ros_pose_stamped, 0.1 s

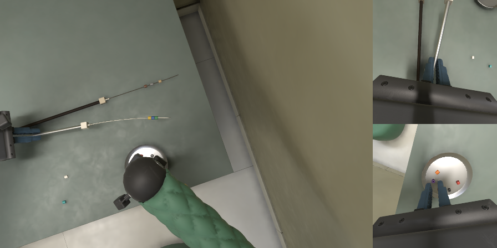R 615 228 796, 0 0 -100, 33 94 1, 14. L 632 545 824, 20 -45 -87, -91 -41 0, 7. Camera 688 167 1677, 8 1 -100, 25 -97 1
right_pose: {position: {x: 0.6154, y: 0.2281, z: 0.7960}, orientation: {x: 0.166, y: 0.986, z: 0.003, w: 0.002}}
right_gripper: {position: 0.0141}
left_pose: {position: {x: 0.6322, y: 0.5454, z: 0.8236}, orientation: {x: 0.814, y: -0.523, z: 0.212, w: 0.139}}
left_gripper: {position: 0.0070}

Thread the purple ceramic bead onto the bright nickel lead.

right_pose: {position: {x: 0.6154, y: 0.2280, z: 0.7962}, orientation: {x: 0.166, y: 0.986, z: 0.003, w: 0.002}}
left_pose: {position: {x: 0.6321, y: 0.5455, z: 0.8239}, orientation: {x: 0.814, y: -0.523, z: 0.213, w: 0.139}}
left_gripper: {position: 0.0000}
